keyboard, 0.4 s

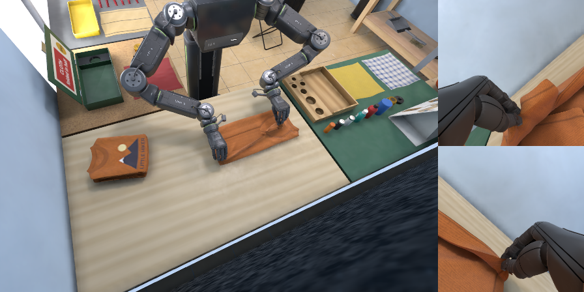R 84 780 371, 23 83 -50, 34 -55 -76, 0, tips 12 34 104, 18 42 105, 3 41 106, -11 39 102, -23 39 92. L 340 754 548, 22 83 -51, -34 56 76, 0, tips 13 -31 105, 18 -43 106, 7 -42 106, -11 -38 102, -24 -40 92. Base. Camera 819, 7 88 48, 100 -8 0

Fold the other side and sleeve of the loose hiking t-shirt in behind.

R> a1 f5 w2 k1 l1 L> a3 f16 w8 k1 l1
